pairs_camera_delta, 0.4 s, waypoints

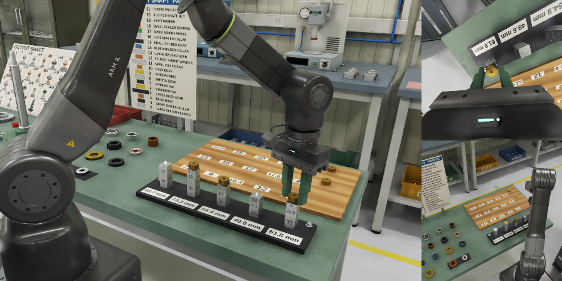R 179 115 772, -3 93 36, -62 -30 72, 32. Base. Camera 468, 2 -93 -37

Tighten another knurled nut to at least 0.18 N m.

position x=+0 y=+0 z=+0 rotation rx=+1.4 ry=-39.1 rz=-15.4 | base forward=+0 left=+0 turn_left=+0.0
